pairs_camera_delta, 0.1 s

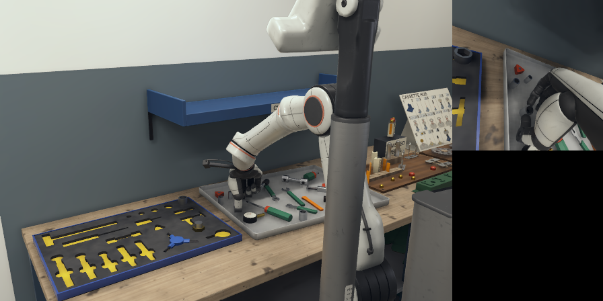R 41 194 1430, 1 95 32, 5 -32 95, 11, tips 24 44 154, 25 90 156, 9 62 106, -14 57 94, -30 56 84. Base. Camera 1436, -1 -96 -29

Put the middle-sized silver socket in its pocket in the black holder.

grip=-3 thumb thumb_x=+0 thumb_y=+1 thumb_z=+0 index index_x=+0 index_y=-5 index_z=+0 middle middle_x=+0 middle_y=+0 middle_z=-1 ring ring_x=+0 ring_y=+0 ring_z=+0 little little_x=+0 little_y=+1 little_z=+0
